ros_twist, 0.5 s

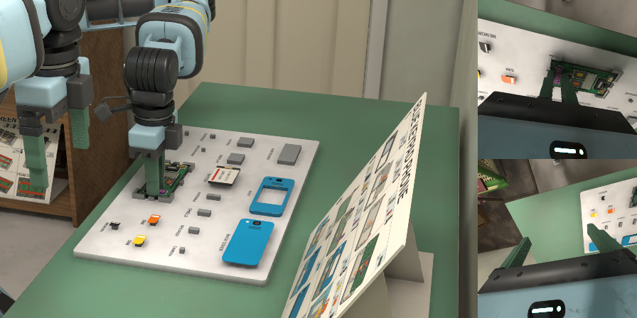R 387 -191 1018, 0 0 -100, 0 100 0, 110. L 403 104 832, -1 0 -100, 0 100 0, 15. Base. Camera 832 -1027 1468, -22 87 -44, 97 25 1

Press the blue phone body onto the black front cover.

right_twist: {linear: {x: 0.000, y: 0.000, z: 0.000}, angular: {x: 0.00, y: 0.00, z: 0.00}}
right_gripper: {position: 0.110}
left_twist: {linear: {x: 0.000, y: 0.000, z: 0.012}, angular: {x: 0.00, y: 0.00, z: 0.00}}
left_gripper: {position: 0.019}
cmd_vel: {linear: {x: 0.000, y: 0.000}, angular: {z: 0.000}}
